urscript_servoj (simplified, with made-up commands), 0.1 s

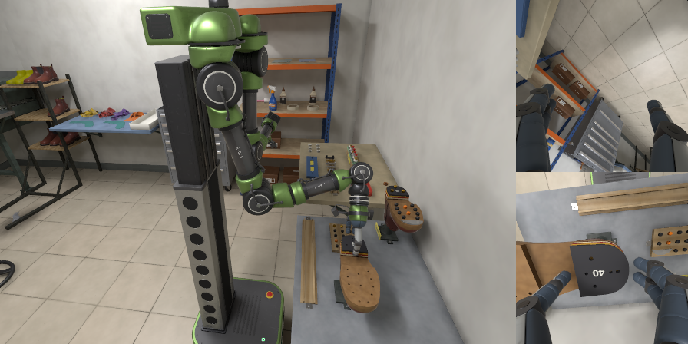R joints -14 7 98 -42 -110 -89, 496 -188 1022, 0 0 -100, 0 100 0, 89, tips 0 -54 145, 12 53 146, -12 52 146. L joints 79 -14 117 -28 -108 -33, 83 564 1005, -2 48 -88, -70 -63 -33, 126, tips 0 75 145, 12 -74 147, -12 -74 147. Torso joints 818. Base. Camera 306 -954 1703, -16 86 -48, 99 16 -3
right: servoj([-0.2437, 0.1304, 1.7027, -0.7280, -1.9258, -1.5549])
right: rq_move(75)
right: set_thumb([0.000, -0.054, 0.145])
right: set_index([0.012, 0.053, 0.146])
right: set_middle([-0.012, 0.052, 0.146])
left: servoj([1.3794, -0.2504, 2.0381, -0.4871, -1.8911, -0.5837])
left: rq_move(0)
left: set_thumb([0.000, 0.075, 0.145])
left: set_index([0.012, -0.074, 0.147])
left: set_middle([-0.012, -0.074, 0.147])
set_torso([0.818])
set_base([0.000, 0.000, 0.0000])

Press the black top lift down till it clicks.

right: servoj([-0.2826, 0.1348, 1.7247, -0.7354, -1.9488, -1.5716])
right: rq_move(70)
right: set_thumb([0.000, -0.055, 0.146])
right: set_middle([-0.012, 0.054, 0.146])
left: servoj([1.3786, -0.2502, 2.0370, -0.4872, -1.8910, -0.5828])
set_base([0.000, 0.000, -0.0001])
